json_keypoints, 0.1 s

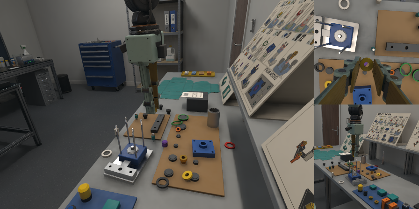R 728 212 981, 3 1 -100, 41 91 2, 30. Camera 707 -368 1248, 6 91 -42, 99 -9 -5
{"arm": {"points": [724.4, 210.4, 1101.3, 717.1, 189.0, 980.8, 738.0, 234.9, 981.9]}}

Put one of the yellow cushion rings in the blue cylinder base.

{"arm": {"points": [686.3, 180.7, 1121.3, 677.2, 161.2, 1001.4, 695.2, 199.2, 1001.3]}}
